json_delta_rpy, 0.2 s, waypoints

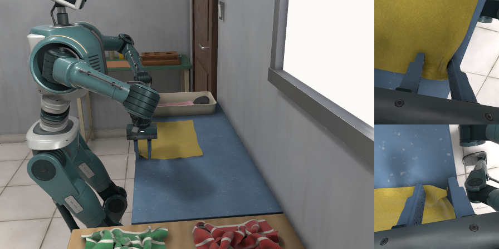R 283 -116 819, -1 0 -100, -100 0 1, 35. L 292 231 818, 1 0 -100, -100 1 -1, 35. Base. Camera 324 -1369 1428, 9 93 -37, 99 -11 -2

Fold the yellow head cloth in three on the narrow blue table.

{"right": {"position": {"x": -8.9, "y": -0.1, "z": -0.9}, "rotation": {"roll": -0.1, "pitch": 0.0, "yaw": 0.1}, "grip": 0.34}, "left": {"position": {"x": -9.3, "y": -0.1, "z": -0.3}, "rotation": {"roll": 0.0, "pitch": 0.0, "yaw": 0.1}, "grip": 0.34}}
